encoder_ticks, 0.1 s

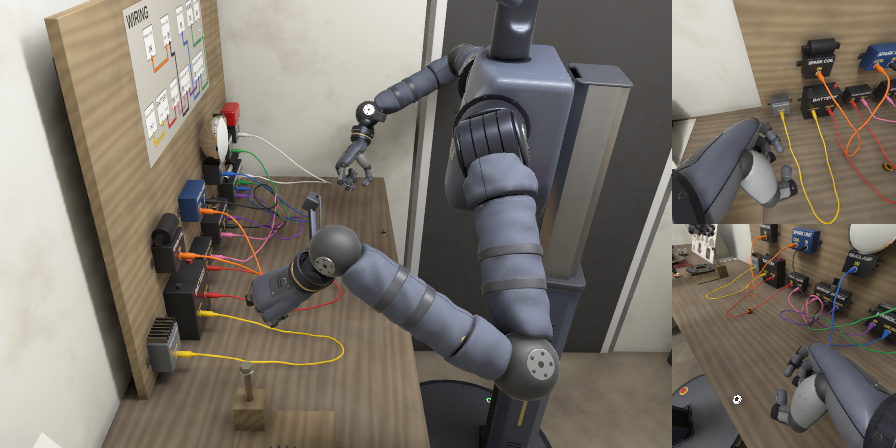R joints 44 80 -73 110 116 -43 -22, 365 -272 100, -40 33 -85, 76 64 -11, 11, tips 17 29 107, 17 65 108, 6 43 74, -10 40 66, -22 39 60. L joints -22 42 35 130 64 -81 41, 382 359 191, 4 -53 -84, -92 -34 17, 10, tips 18 -29 107, 17 -65 108, 7 -43 74, -10 -40 66, -21 -39 59. Torso joints 753. Base. Camera 133 1054 781, 19 -84 -51, -97 -22 1
2543,2962,1218,3300,3368,1556,1794,11,17,29,107,17,65,108,6,43,74,-10,40,66,-22,39,60,1796,2523,2451,3528,2781,1126,2517,10,18,-29,107,17,-65,108,7,-43,74,-10,-40,66,-21,-39,59,753,0,0,2048

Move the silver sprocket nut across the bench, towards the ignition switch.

2560,2941,1180,3292,3397,1522,1687,11,17,29,106,17,65,108,6,43,74,-10,40,66,-22,39,60,1795,2523,2451,3528,2781,1127,2517,10,18,-28,106,17,-65,108,7,-43,74,-10,-41,67,-21,-39,60,753,0,0,2048
